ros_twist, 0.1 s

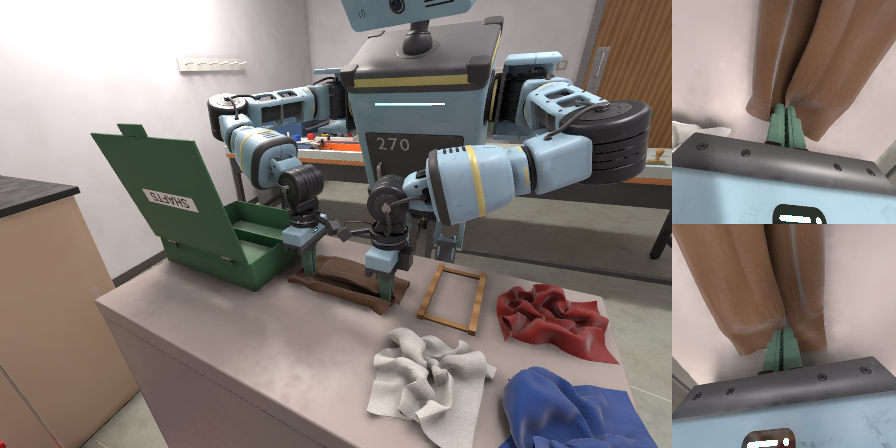R 455 -129 14, 0 0 -100, 100 0 0, 2. L 469 64 14, 0 0 -100, -100 1 0, 2. Base. Camera 946 226 420, -78 -44 -44, -47 88 -5

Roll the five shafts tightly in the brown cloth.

right_twist: {linear: {x: 0.016, y: 0.000, z: 0.040}, angular: {x: 0.00, y: 0.00, z: 0.00}}
right_gripper: {position: 0.004}
left_twist: {linear: {x: 0.015, y: -0.001, z: 0.045}, angular: {x: 0.00, y: 0.00, z: 0.00}}
left_gripper: {position: 0.005}
cmd_vel: {linear: {x: 0.000, y: 0.000}, angular: {z: 0.00}}
